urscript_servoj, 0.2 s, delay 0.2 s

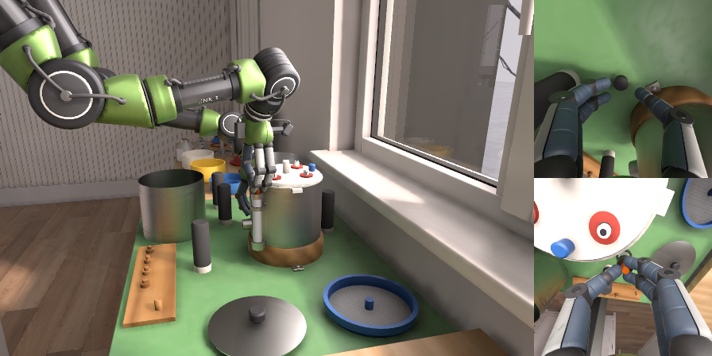R joints -10 25 75 38 -106 89, 578 -71 195, -2 -6 -100, 36 -93 5, 0, tips 0 -10 145, 12 10 147, -12 6 147. L joints -5 17 61 26 -45 138, 615 141 51, 0 0 -100, 83 -56 0, 33, tips 0 25 146, 12 -25 146, -12 -24 147. Torso joints 706. Base. Camera 450 -850 452, 18 94 -29, 98 -19 -1
servoj([-0.1830, 0.4290, 1.3083, 0.6578, -1.8452, 1.5540]) # right
rq_move(254) # right
set_thumb([0.000, -0.010, 0.145]) # right
set_index([0.012, 0.010, 0.147]) # right
set_middle([-0.012, 0.006, 0.147]) # right
servoj([-0.0844, 0.3009, 1.0659, 0.4621, -0.7828, 2.3999]) # left
rq_move(189) # left
set_thumb([0.000, 0.025, 0.146]) # left
set_index([0.012, -0.025, 0.146]) # left
set_middle([-0.012, -0.024, 0.147]) # left
set_torso([0.706])
set_base([0.000, 0.000, 0.0000])

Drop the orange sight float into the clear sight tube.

rq_move(232) # right
set_thumb([0.000, -0.015, 0.145]) # right
set_index([0.012, 0.014, 0.147]) # right
set_middle([-0.012, 0.013, 0.147]) # right
servoj([-0.0885, 0.3398, 0.9214, 0.5013, -0.6898, 2.3377]) # left
rq_move(226) # left
set_thumb([0.000, 0.015, 0.146]) # left
set_index([0.012, -0.017, 0.146]) # left
set_middle([-0.012, -0.014, 0.147]) # left
